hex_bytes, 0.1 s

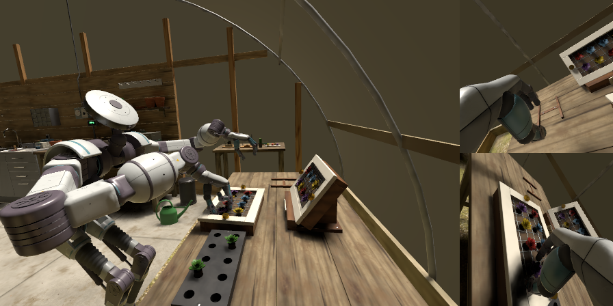R -56 377 825, 17 94 -29, 86 0 50, 30, tips 21 23 153, 22 93 154, 8 55 87. L 96 248 1265, 34 94 -2, -94 34 4, 50, tips 21 -23 154, 33 -93 154, 9 -93 154. Base. Camera 445, -1 18 98, 100 6 0

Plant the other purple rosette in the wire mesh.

7E28017AC800800800BC480080080080080080080080B81080080080080080080093C800800800800800800800800800800800800
